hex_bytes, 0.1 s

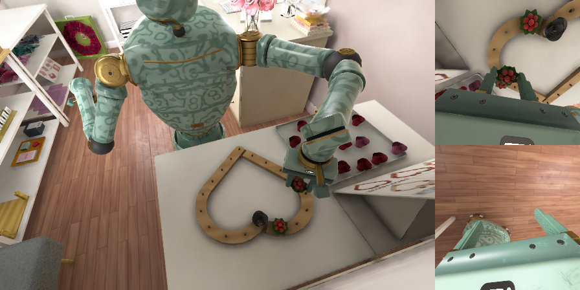R -657 700 808, -10 98 16, -50 -19 85, 110. L 192 513 272, 1 100 1, -94 0 33, 45. Base. Camera 1398, -5 77 64, 100 6 0

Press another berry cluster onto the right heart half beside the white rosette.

8008008008008008000008FC8B68037FF80880EB2A800800800
